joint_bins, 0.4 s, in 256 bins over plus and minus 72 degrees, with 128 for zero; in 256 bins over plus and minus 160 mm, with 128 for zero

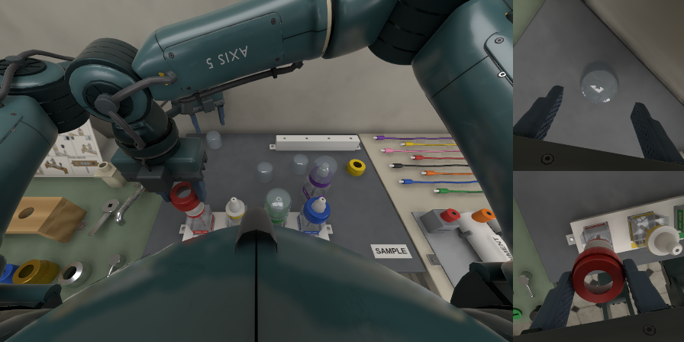R joints 112 -10 -96 97 -69 78 -77, 281 134 185, -1 0 -100, 1 -100 0, 54. L joints 91 18 -102 53 -82 81 -116, 608 156 90, 1 0 -100, 50 -87 1, 75. Torso joints 360. Base. Head 0 52. Camera 105 0 481, 62 0 -79, 0 -100 0

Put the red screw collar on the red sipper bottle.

127 128 127 128 127 127 128 105 128 128 128 128 128 128 128 175 128 128 128 128 128 128
